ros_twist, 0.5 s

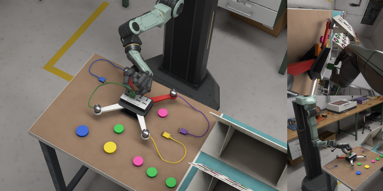R 590 147 107, 88 10 -47, -6 99 10, 5, tips 21 38 129, 24 71 131, 8 54 76, -14 52 68. Camera 1480 810 1650, -48 -33 -81, -57 82 0

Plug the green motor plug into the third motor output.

twist: {linear: {x: 0.002, y: -0.001, z: -0.023}, angular: {x: 0.03, y: 0.01, z: 0.00}}
gripper: {position: 0.000}
thumb: {thumb_x: 0.000, thumb_y: 0.002, thumb_z: 0.000}
index: {index_x: 0.000, index_y: 0.000, index_z: 0.000}
middle: {middle_x: 0.000, middle_y: 0.000, middle_z: 0.000}
ring: {ring_x: 0.000, ring_y: 0.000, ring_z: 0.000}
